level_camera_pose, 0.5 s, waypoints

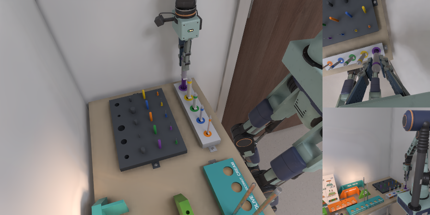R 55 478 640, 0 100 0, -27 0 96, 20. Base. Camera 608, -5 75 66, 100 6 0
R514619410500600500473500596020 B500500500

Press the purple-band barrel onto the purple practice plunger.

R514632410500600500473500596000
